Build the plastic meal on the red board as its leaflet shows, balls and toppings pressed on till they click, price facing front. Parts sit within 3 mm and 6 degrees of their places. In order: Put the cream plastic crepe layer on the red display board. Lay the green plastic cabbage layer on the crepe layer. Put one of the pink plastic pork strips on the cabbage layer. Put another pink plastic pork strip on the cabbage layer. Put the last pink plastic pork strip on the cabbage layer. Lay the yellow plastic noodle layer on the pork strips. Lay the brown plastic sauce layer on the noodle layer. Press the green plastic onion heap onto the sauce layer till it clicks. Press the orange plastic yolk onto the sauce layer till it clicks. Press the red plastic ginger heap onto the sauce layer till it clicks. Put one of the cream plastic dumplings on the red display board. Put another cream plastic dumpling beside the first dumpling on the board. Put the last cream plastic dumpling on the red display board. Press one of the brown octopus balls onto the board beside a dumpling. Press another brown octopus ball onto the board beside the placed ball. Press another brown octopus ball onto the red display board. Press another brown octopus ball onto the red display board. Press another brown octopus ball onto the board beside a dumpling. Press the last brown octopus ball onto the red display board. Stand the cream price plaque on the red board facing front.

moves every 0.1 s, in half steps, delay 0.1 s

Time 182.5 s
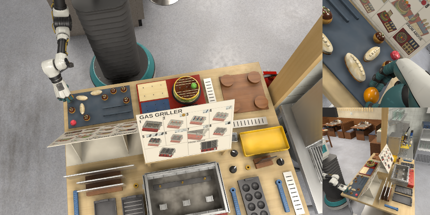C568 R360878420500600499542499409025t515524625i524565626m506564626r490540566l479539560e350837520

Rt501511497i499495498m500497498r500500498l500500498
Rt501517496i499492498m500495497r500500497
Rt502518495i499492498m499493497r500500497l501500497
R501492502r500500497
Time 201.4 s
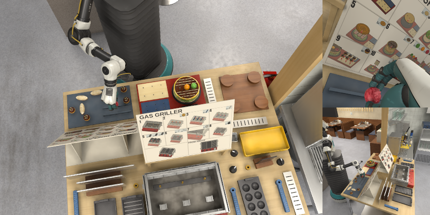C568 R436856402500600500490500401023t515525624i524563625m506564625r490543556l478542551e390826488

R614488537501468498500
R612488536500468500500
R614490537500468500500
R613490534500470500500
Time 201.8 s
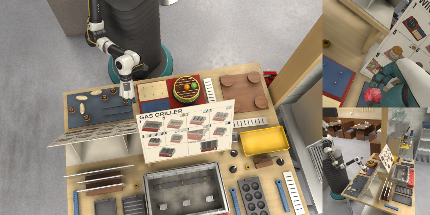C568 R459854409500600500513500401023t515525624i524563625m506564625r490543556l478542551e411833494

R613492534500470500500
R612494536500468500500
R612496536501468498500
R612498536499468498500
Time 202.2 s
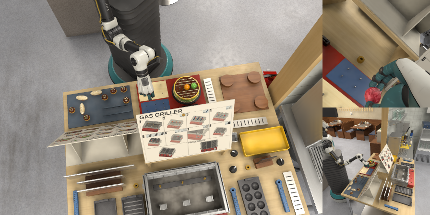C568 R482853416499600500534500406023t515525624i524563625m506564625r490543556l478542551e432834499

R612500536498470499500
R612504536500470500500
R611510536500470500500
R597516532501472498500t501513497i499493498
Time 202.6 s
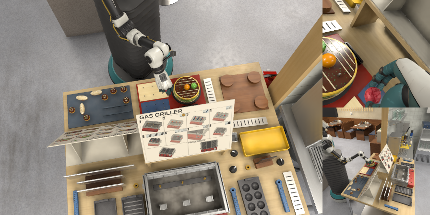C568 R506854423500600500553500415023t515525624i524563625m506564625r490543556l478542551e449830504

R574516526499480498500t501515497i499492498m500494498
R543510516499488498500t501516496m500493498
Rt501515497m500494498
Rt501512497i498494498m500495498
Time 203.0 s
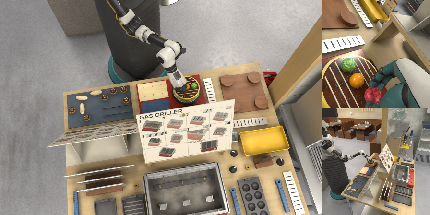C568 R519858427500600500564500423023t515526624i525562626m506565625r490543556l478542551e454828506

R499496502
R499496502500500500500
R501498502i499493498
R499502504
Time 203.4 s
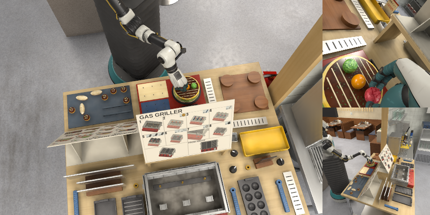C568 R519858427500600500564500423024t515525624i524563626m506565625r490543556l478542551e454828506

R498508506
R497510505
R499508504
R499506502
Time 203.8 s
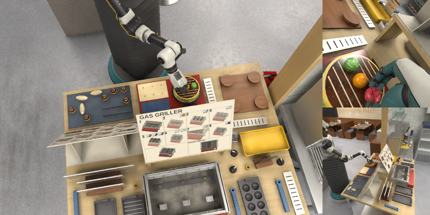C568 R519860428500600500564500423023t515525624i524563626m506565625r490543556l478542551e454828506

R499506502
R499508502
R499508504
hold
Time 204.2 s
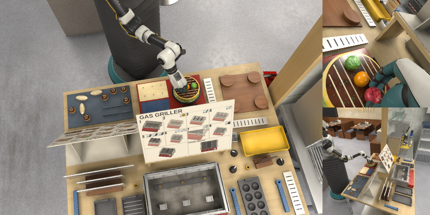C568 R519862428500600500564500423024t515525624i524563626m506565625r490543556l478542551e453829506

hold
Rt501510498i499495499m500496499
Rt500503500i500498500m500499500
Rt500499500i500501500m500501500
R499500502t500497500i500503500m500503500
Rt500495500i500505500m500505500
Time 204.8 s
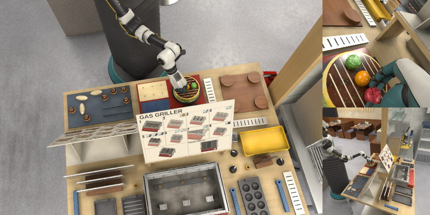C568 R519862428500600500564500423027t514523624i524564626m506566625r490543556l478542551e453829506

Rt500495500i500510500m500507500r500498504l500498504
Rt501495500i499510499m500505500r500499503l500499503
Rt501496500i499508499m500502500r500498506l501498506
R501494502i499503500r500500504l501500503
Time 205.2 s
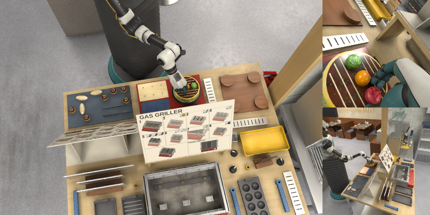C568 R518863428500600500564500423040t515519624i523575625m506573625r490541560l478540555e453829506

R501484502i500499500r500500504l500500503
R501474504t500504500i500500501m500499500r500499504l500500503
R499468504t500512499i500497500m500496499r500499501l501499501
R496470507t500503500m500501500r500499502l501499502
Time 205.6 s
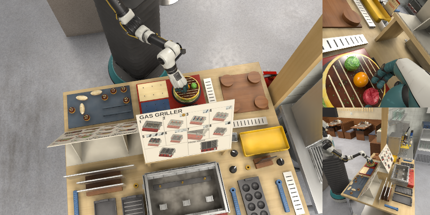C568 R519859428500600500564500423036t515522624i523575626m506571625r490540565l478539559e454828506

R491478512m500502500r500500501
R485488519l500500501
R479494523
R481496524
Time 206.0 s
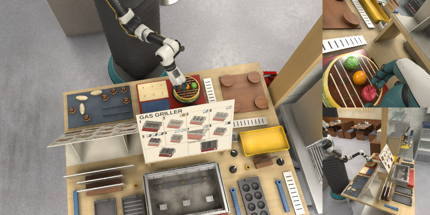C568 R516856431501600500564499423037t515521624i523572625m506573625r490540566l479539560e452830509

R487504517
R494508509
R499512504
R499512502
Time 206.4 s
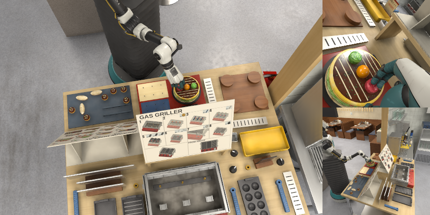C568 R514858432501600500564499423036t515521624i523572625m506572625r490540566l479539560e451832510

R499516504
R499522504i501501501m500501501
R499528504i501502501
R497532503
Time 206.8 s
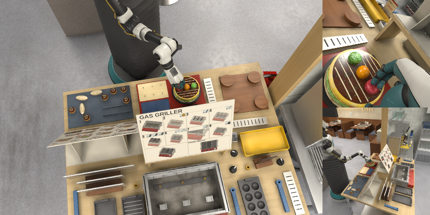C568 R514858432502600498564497423035t515521624i523570625m506571624r490540566l479539560e450832511

Ri501504501
R497528505m500503502
R497512505i501505502
R498490506m500504502
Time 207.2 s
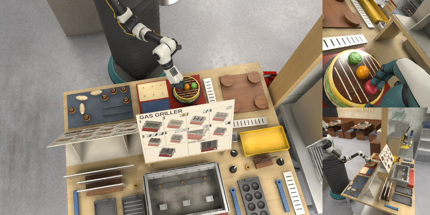C568 R514858432503600498564497423036t515521624i524571625m507572625r490540566l479539560e450832511

R501466502i501504501
R502444501
R501450502i499499499m500499499
Ri499498499m500498499
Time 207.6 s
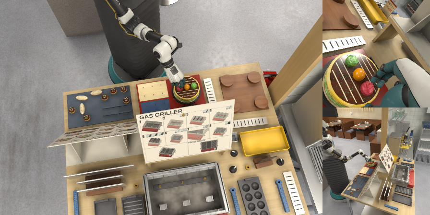C568 R514851432501600500564499423038t515521624i524575626m506574626r490540566l479539560e452830509

hold
Ri500499500
hold
hold
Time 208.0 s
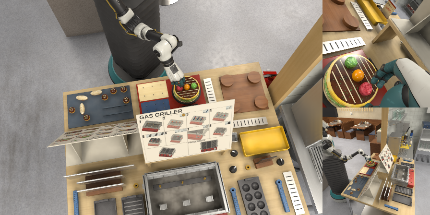C568 R514851432500600500564500423037t515521624i524573625m506573625r490540566l479539560e453830509

hold
hold
R499498504
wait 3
B500500497
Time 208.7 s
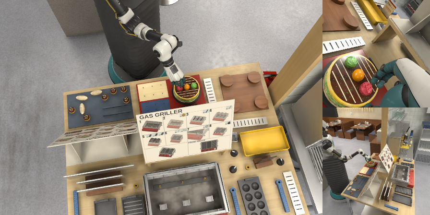C568 R514851433500600500564500423037t515521624i524573625m506573625r490540566l479539560e452830509

B501502487
B502504472
B502505458
B503506446
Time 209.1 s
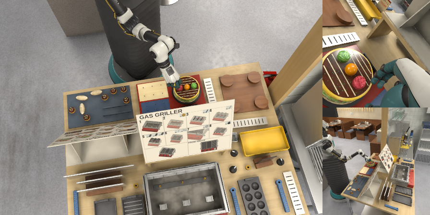C568 R505851428500600500558500419037t515521624i524573625m506573625r490540566l479539560e449830509

B504507436
B504508430
R499496502 B504509427
B504509426
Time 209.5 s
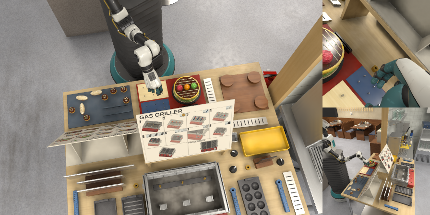C568 R479851420500600500541500409037t515521624i524573625m506573625r490540566l479539560e440830510

B504508429
B504507437
B503506446
B502505458
